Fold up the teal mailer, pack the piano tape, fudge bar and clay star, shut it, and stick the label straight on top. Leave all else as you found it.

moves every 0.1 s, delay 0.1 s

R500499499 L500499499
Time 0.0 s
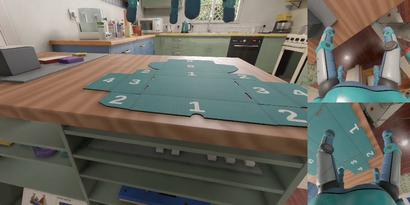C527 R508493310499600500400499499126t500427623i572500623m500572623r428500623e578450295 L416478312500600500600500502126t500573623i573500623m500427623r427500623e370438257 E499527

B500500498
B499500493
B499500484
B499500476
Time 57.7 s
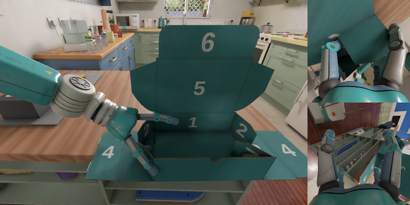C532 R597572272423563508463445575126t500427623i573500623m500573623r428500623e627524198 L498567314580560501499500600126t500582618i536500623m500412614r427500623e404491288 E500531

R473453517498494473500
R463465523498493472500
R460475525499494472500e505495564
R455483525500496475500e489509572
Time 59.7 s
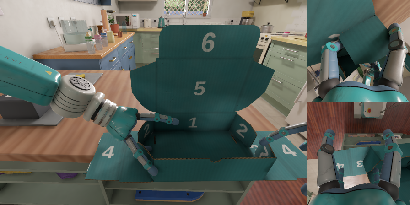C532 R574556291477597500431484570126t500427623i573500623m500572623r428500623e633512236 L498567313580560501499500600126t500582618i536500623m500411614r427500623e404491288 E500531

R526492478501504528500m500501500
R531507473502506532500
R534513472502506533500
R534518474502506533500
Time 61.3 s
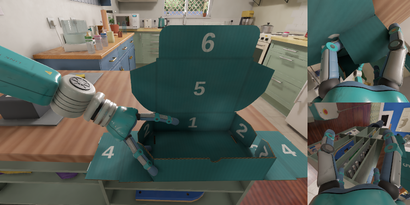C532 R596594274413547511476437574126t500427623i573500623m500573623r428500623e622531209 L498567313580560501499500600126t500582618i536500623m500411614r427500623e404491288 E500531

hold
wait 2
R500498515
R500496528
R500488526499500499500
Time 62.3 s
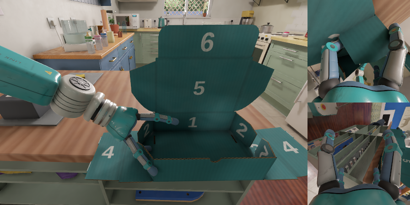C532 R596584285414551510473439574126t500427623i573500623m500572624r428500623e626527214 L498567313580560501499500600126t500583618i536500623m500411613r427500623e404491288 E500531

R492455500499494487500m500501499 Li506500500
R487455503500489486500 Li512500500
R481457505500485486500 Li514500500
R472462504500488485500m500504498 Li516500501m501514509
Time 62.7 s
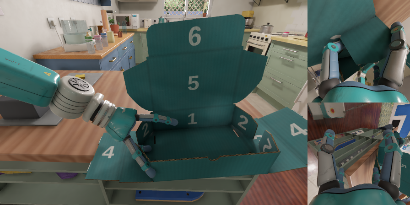C532 R593568285424565502456446572126t500427623i573500623m500570624r428500623e633519213 L498568313581559501499500600126t500585616i532500623m500408611r427500623e404492288 E500531

R466467501501494486500 Lm501516510
R472478500501497490500m500507497 Li517500501m501518511
R486490502m500508497 Li517500501m501519512
R511507507500497506500m500509496
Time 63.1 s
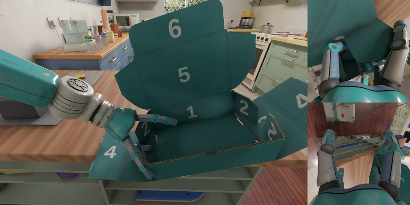C532 R581554286439579495438457566126t500427624i573500623m500568624r428500623e638511221 L497568313581559501499500600126t500589614i530500622m500404608r427500623e403492288 E500531

R531520514499496513500
R529519532499498510500m500509496
R514510548 Li515500501
R500501554501503500500 Li517500501m500515509
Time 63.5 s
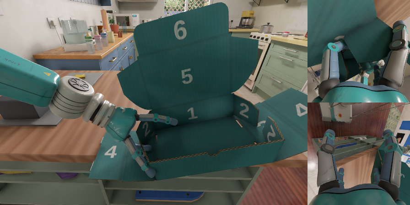C532 R590560293430571491442451565126t500427624i573500623m500573622r428500623e634515226 L498568314580559501498500600126t500588615i532500622m500408611r427500623e403492288 E500531

R490495549501507498500
R480486529501507494500m500503499
R473479510501505492500
R480484500501503494500 Li517500501
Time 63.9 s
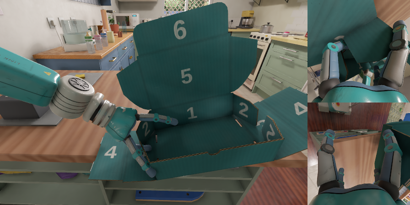C532 R586559312432573497445453569126t500427623i573500623m500574622r428500623e628516242 L498568313580560502498500600126t500588614i531500623m500407610r427500623e404491288 E500531

Rm500503499
Rm500502499
hold
R500500499i502500500
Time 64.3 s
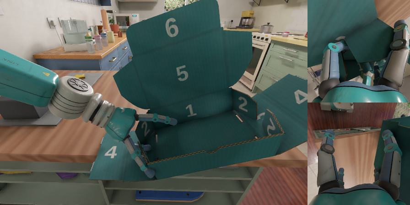C532 R582555313436577499445455570126t500427623i572500623m500575622r428500623e629515242 L497568314581559502498500600126t500589613i530500622m500406609r427500623e403492288 E500531

R506505499500500497500m500501500
R513511499500500494500
R518513500500499492500i502500499
R520513499500500492500m500501500
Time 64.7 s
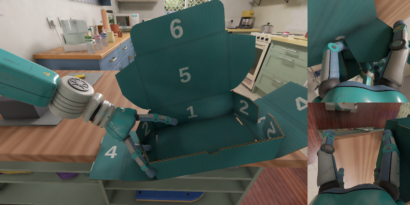C532 R586559313442582499441459570126t500427623i572500624m500575623r428500623e630514242 L498568313580559501498500600126t500588614i531500623m500408611r427500623e404491288 E500531

R522511499500500491500i502500499m500499500
R523510498500500491500 Li510500501
R525508499500500491500m500498500 Li516500501
R527508499500500491500i501500499m500499500 Li517500501
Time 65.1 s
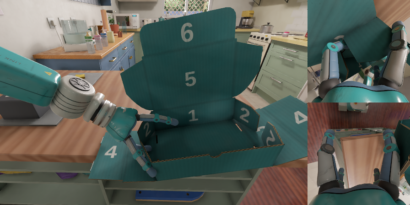C532 R595564313452588499437466570126t500427623i573500623m500574623r428500623e631513242 L498568313580560501498500600126t500586615i533500623m500410612r427500623e404491288 E500531

R530506499500500493500 Lm500512507
R533505500 Li517500501m500511506
R535504500500500499500 Lm499510506
R533503500i499500500 Li517500500m499509505
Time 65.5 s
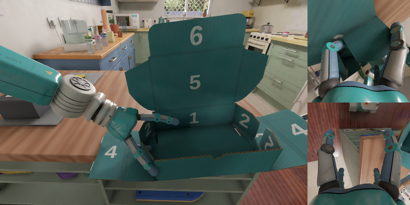C532 R609567313459591499434471570126t500427623i574500623m500573623r428500623e633510241 L498567313580560501499500600126t500584617i535500623m500412614r427500623e404491288 E500531

R520501500
R507500500
R500499500500500499500
hold
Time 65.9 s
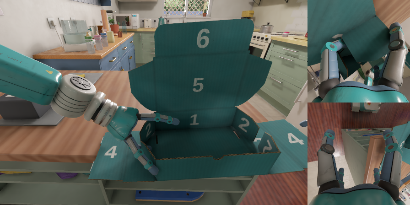C532 R616568313459591499434471570126t500427623i573500623m500573623r428500623e633509241 L499567313580560501499500600126t500583617i536500623m500413615r427500623e404491288 E500531

hold
R490476494500500506500 L500504498500499499500
R479454488500499512500 L500505498500499501500
R470451483500499514500 L501505498500500501500
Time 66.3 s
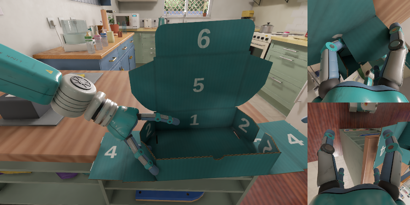C532 R612558310452588499436466569126t500427623i573500623m500573623r428500623e636507238 L499567313579561501498500600126t500583617i537500623m500413614r427500623e405489289 E500531

R462461480499499515500 L501505498500500501500
R452478479499500513500e503504483 L501506498500500502500
R445493479499500511500 L501506498500500502500
R442501478500500510500 L501506498500500501500
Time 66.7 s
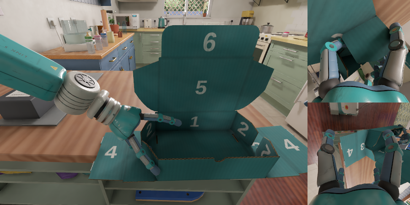C532 R595548303438579498443456569126t500427623i573500623m500573623r428500623e637507233 L499568314577564501499500600126t500583617i537500623m500413614r427500623e408487290 E500531

R443504480500500510500 L501506498500500501500
R445514487 L501506498500500502500
R449522495500500503500 L502507498500500502500
R458516498
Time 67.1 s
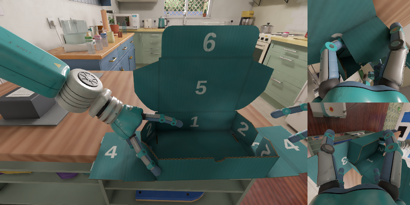C532 R567554296430571498448450569126t500427623i573500623m500573623r428500623e632518229 L500568314574567501498500600126t500584617i537500623m500412614r427500623e411484292 E500531

R468507499 L501506498
R474503499
R478501500
R488500500500499500500
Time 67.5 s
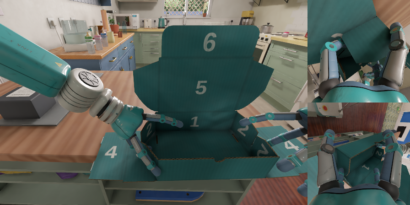C532 R556556295429571498448450569126t500427623i573500623m500573623r427500623e628522232 L500568314574567501498500600126t500584617i537500623m500412614r427500623e411484292 E500531

R501499500500498500500
R520498501500493500500
R536498505500488500500
R537499517500480500500
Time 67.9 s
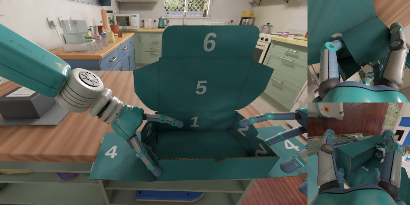C532 R562556296430571491441450564126t500427623i573500623m500573623r427500623e629520234 L500568314574567501498500600126t500584617i537500623m500412614r427500623e411484292 E500531

R526499527500476500500
R505499523500481500500
R487500512500489500500
R478500504
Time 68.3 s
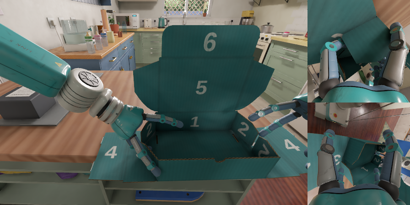C532 R566556304435570472426450545126t500427623i573500623m500573623r427500623e623518250 L500568314574567501498500600126t500584617i537500623m500412614r427500623e411483292 E500531

R476500501500499499500
R483500500
R497498500500501500500
R522488504500508500500
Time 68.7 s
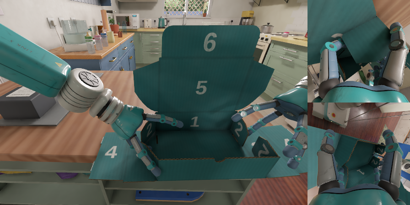C532 R559556304436571471426450545126t500427623i573500623m500573623r428500623e620519252 L500568314574567501498500600126t500584617i536500623m500412614r427500623e411484292 E500531

R541480508500513500500
R532485506500510500500
R511494502
hold
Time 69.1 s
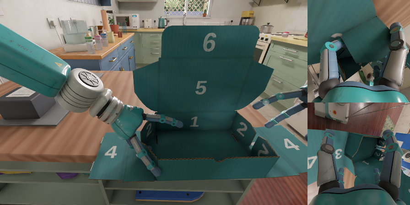C532 R571551307432571480432450554126t500427623i573500623m500573623r428500623e626515248 L500568314574567501498500600126t500584617i537500623m500412614r427500623e411484292 E500531

hold
R527502502500505501500
R554504504500511502500
R565504505500513502500
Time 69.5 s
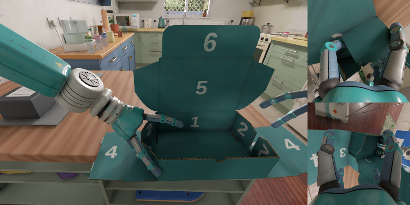C532 R578551307431570484436450558126t500427623i573500623m500573623r428500623e628515246 L500568314574567501498500600126t500584617i536500623m500412614r427500623e411484292 E500531

R563506505500513502500
R559514505499515504500
R554526504500516507500
R542540502500516508500
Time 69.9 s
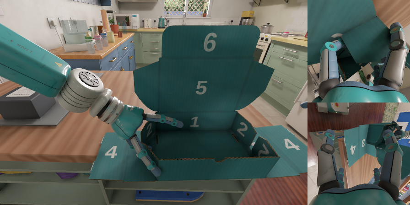C532 R608558310424565502456446572126t500427623i573500623m500573623r428500623e632513239 L500568314574567501498500600126t500584617i537500622m500412614r427500623e411484292 E500531

R529551501500515507500
R514557501501512504500
R503557500501508501500
R498539500
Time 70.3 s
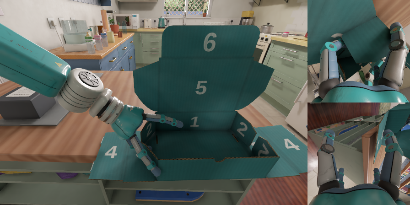C532 R615582310420558516474442577126t500427623i573500623m500573623r428500623e623521245 L500568314574567502498500600126t500584617i537500622m500412614r427500623e411483292 E500531

R495518500499502499500
R487505499499504499500
R479498498500506500500
R482487500e510504473
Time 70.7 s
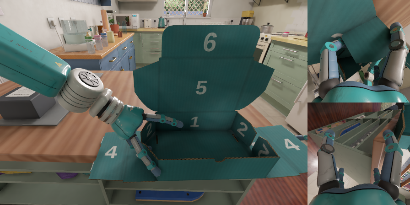C532 R609586310422559520478443579126t500427623i573500623m500573623r428500623e622525240 L500568314574567502498500600126t500584617i537500622m500412614r427500623e411483292 E500531

R489479503500499500500
R491479508500490500500
R489482512500483500500
R487482512499482498500i500500501
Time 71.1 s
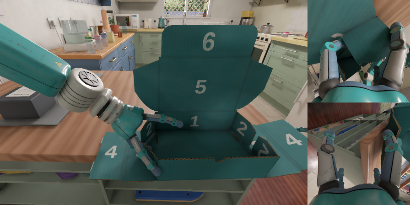C532 R605579312420559514471443576126t500427623i572500623m500573623r428500623e625523239 L500568314574567502498500600126t500585616i536500622m500412614r427500623e411483292 E500531

R487480509499485496500
R487476504500491494500
R486473501500495492500
R484474500500498493500
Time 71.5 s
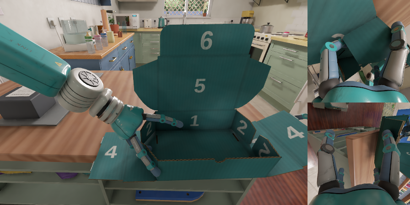C532 R598568315425566498451447569126t500427623i572500624m500572623r428500623e625517247 L500568314574568501498500600126t500586616i536500622m500411613r427500623e411483292 E500531

R481476499500499494500i501500499
R479477499500500494500 Li509500501
R478479499500500494500 Li513500501
R476482499500500494500 Li517500500
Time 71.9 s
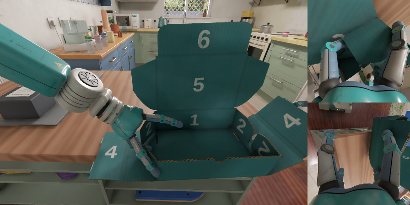C532 R591560315431573498446452569126t500427624i572500624m500572623r428500623e628515244 L499568314574568501498500600126t500586616i535500622m500410612r427500623e411483292 E500531

R477484499500500495500m500501500
R485490500500500497500
Lt500494503m500511506
Rm500502500
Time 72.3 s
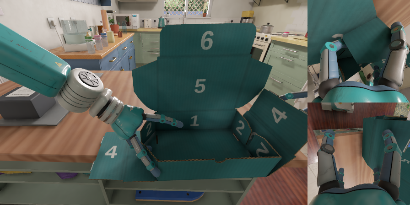C532 R584555315436577498443455569126t500427624i572500623m500572624r428500623e629514244 L500568314574568502498500600126t500585616i536500622m500411613r427500623e411483292 E500531

hold
Rm500502499
hold
R492495500501499497500t500505500i495500500m500496499r504500500
R479488501501499491500
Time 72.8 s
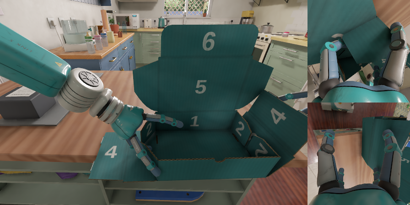C532 R583555315436577498443455569126t500428624i572500623m500572624r428500623e629513245 L500568314574568501498500600126t500584616i536500622m500412613r427500623e411483292 E500531

R470485502500499487500i495500500m500496500r504500500e499489516
R469487500500499486500t500503500i496500500m500496500r504500500
R472491499501500486500t500503500i495500500m500496500r504500500
R474495499501500487500t500503500i496500500r504500500
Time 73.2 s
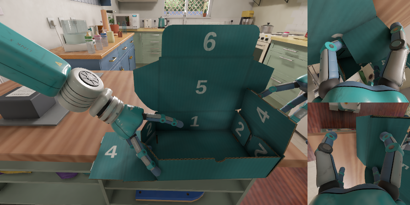C532 R572550315452588498435466568118t500434624i565500623m500565624r434500624e628509252 L500568314574568501499500600126t500584617i536500622m500412613r427500623e411483292 E500531

R476498499500499488500t500503499i496500499m500497499r503500499
R478502499500499488500t500503499i496500499m500497499r503500499
R481505498500499489500t500503500i495500500m500497500r504500500
R485507498500499490500t500504500i494500500m500496500r505500500
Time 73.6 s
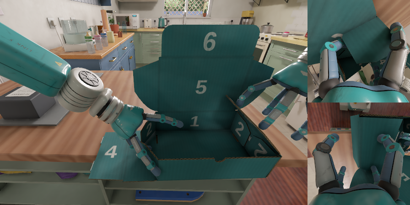C532 R562550315469595499430478568107t500438623i559500623m500559623r439500623e622509260 L500568314574568501499500600126t500584617i536500622m500412613r427500623e411483292 E500531

R487509499500499491500t500504500i494500500m500495500r505500500
R489510499500500491500t500504500i494500500r505500500
R491511499500500492500t500503500i494500500m500495500r505500500
R493512499500499492500t500503500i494500500m500495500r505500500
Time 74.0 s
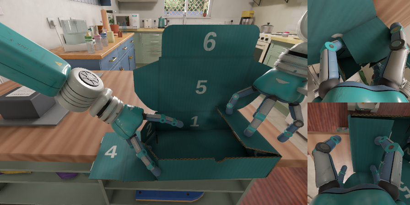C532 R557554314483598499428488568099t500443623i552500623m500554623r445500623e617510265 L500568314574568501498500600126t500584617i536500622m500412613r427500623e411483292 E500531

R495513500500500492500t500504500i494500500m500495500r505500500
R497513500500500492500t500504500i494500500m500494500r505500500
R500513500500500492500t500504500i494500500m500494500r505500500
R502513501501500493500t500504500m500495500r505500500
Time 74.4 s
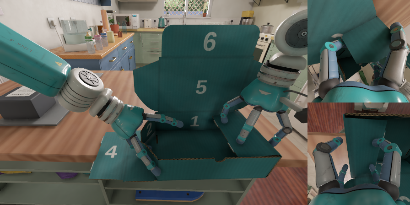C532 R555559314494600499427496568088t500447623i547500623m500549623r450500623e613512267 L500568314574568501499500600126t500584617i536500622m500412613r427500623e411483292 E500531

R502510502501500495500t500504500i495500500m500495500r505500500
R502506503t500504500i495500501m500495500r505500500
R502504503500500499500t500504500i495500500m500495500r505500500
R502503502t500504500i495500500m500495500r505500500
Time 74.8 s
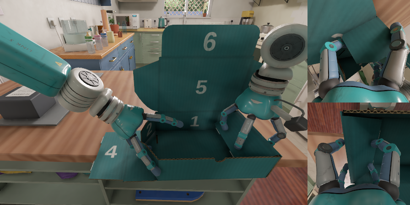C532 R556563315500600500427500568079t500451623i545500623m500544623r455500623e611512268 L500568314574567501499500600126t500584617i536500622m500412613r427500623e411483292 E500531

R502502501t500505500i495500500m500495500r505500500
R502502501t500505500i495500500m500495500r505500500
R502502500t500505500i495500500r505500500
R502502500t500505500i495500500m500500501r505500500
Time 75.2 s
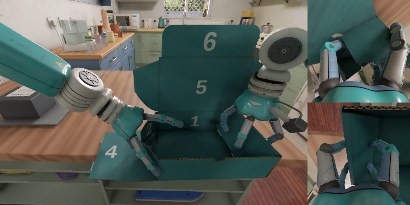C532 R557564316500600500427500568070t500458623i541500623m500541623r462500623e611512268 L500568314574567501499500600126t500584617i536500622m500412613r427500623e411483292 E500531

R503503500t500505500i500500501m500501500r505500500
R503503500t500505500i501500500m500501500r505500500
R502503500t500505500r505500500
R502503500t500505500r505500500
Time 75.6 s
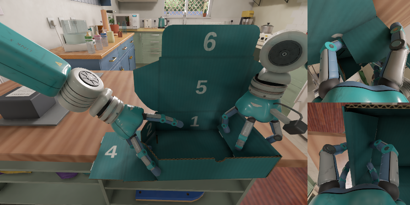C532 R557565316500600500427500568064t500463623i541500623m500541623r466500623e612513268 L500568314574567501499500600126t500584617i536500622m500412613r427500623e411483292 E500531

Rt500505500r505500500
R502503500t500505500r505500500
R502503500t500505500r501500500
R502503499t500505500r499500500
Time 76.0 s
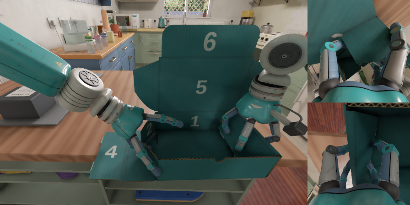C532 R558566316500600500427500568059t500469623i542500623m500541623r471500623e612513267 L500568314574567501499500600126t500584617i536500622m500412613r427500623e411483292 E500531

R501503499t500505500
R501503500t500505500
R501503500t500503500
R502502500t500510496i483500497m500483497r517500494
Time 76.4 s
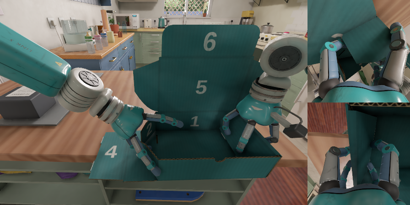C532 R559567316500600500427500568053t500475623i542500623m500541623r470500623e612513267 L500568314574568501499500600126t500584617i536500622m500412613r427500623e411483292 E500531

Rt500519490i467500489m500467489r531500485
R501500500t500525484i458500481m500458480r537500476
Ri470500486m500470485r529500481
R500498500t500520487i472500486m500471485
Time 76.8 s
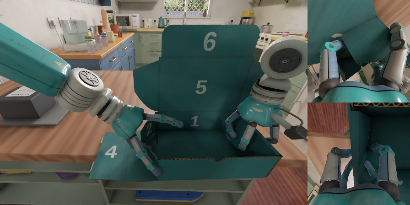C532 R559568316500600500427500568031t500482620i526500620m500526620r481500620e612513266 L500568314574568501498500600126t500584617i536500622m500412613r427500623e411483292 E500531

Ri476500488m500476488
R499499500t500517489i481500490m500481490
R498498500t500519490i483500491m500483491r527500482
R499498500t500519490
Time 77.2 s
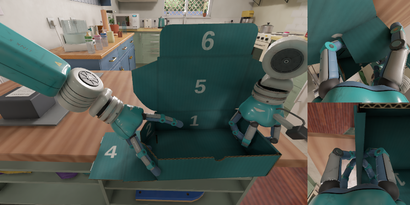C532 R560568316500600500427500568013t500488617i514500616m500514616r487500618e613513266 L500568314574568502498500600126t500584616i536500622m500412613r427500623e411483292 E500531

R500498500t500519489m500483490r527500481
Ri483500489r527500480
Rt500519487r527500479
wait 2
R499499500t500514491i490500494m500489494r521500486
R499501500t500509495i497500498m500497498r514500492
Rt500506497i502500500m500501500r510500495
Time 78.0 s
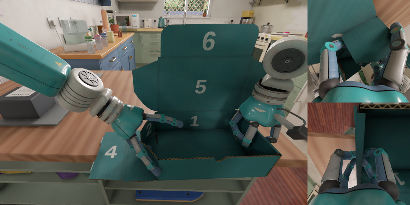C532 R560568315500600500427500568012t500489619i514500617m500514617r487500619e613513266 L500568314574568502498500600126t500584617i536500622m500413613r427500623e411483292 E500531

R499501500t500504499i505500502m500505502r506500498
R499502500t500502499i506500502m500506502r503500499
R499503500t500501500i506500502m500506502r501500500
Rt500503500i502500501m500502501r502500500
